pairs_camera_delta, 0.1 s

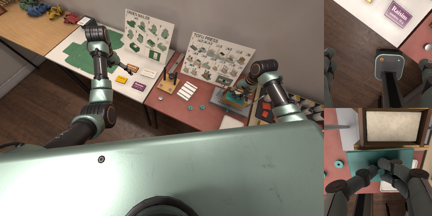R 447 -72 737, 4 42 91, 92 34 -20, 1, tips 0 -9 144, 12 8 145, -12 10 146. L -253 -192 699, 0 40 92, 99 -10 4, 126, tips 0 75 145, 12 -74 147, -12 -74 147. Base. Camera 832, 0 -39 -92

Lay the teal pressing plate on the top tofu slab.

R: position x=+38 y=-27 z=+12 rotation rx=+1.4 ry=+0.7 rz=+1.9 grip=-1 thumb thumb_x=+0 thumb_y=+8 thumb_z=-4 index index_x=+0 index_y=-6 index_z=-3 middle middle_x=+0 middle_y=-7 middle_z=-3 | L: position x=+0 y=+0 z=+0 | base forward=+0 left=+0 turn_left=+0.0
